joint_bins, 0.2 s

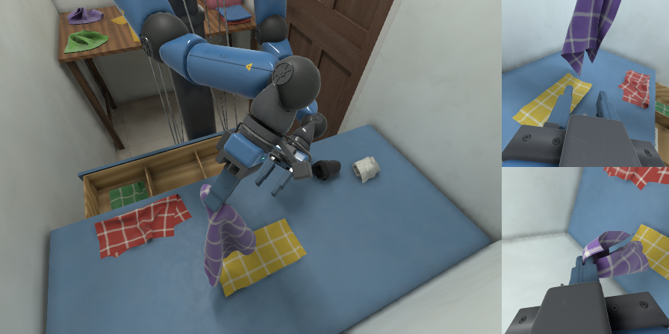R joints -24 39 65 -47 -105 157, 651 -132 1078, 21 -68 -70, -49 55 -68, 2. L joints 0 9 62 82 -60 -103, 564 25 904, 44 -85 -27, -89 -46 0, 41. Torso joints 789. Base. Camera 860 -170 1444, -55 27 -79, 41 91 2

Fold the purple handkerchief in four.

125 132 121 129 128 132 14 128 128 128 128 128 128 111 128 128 128 128
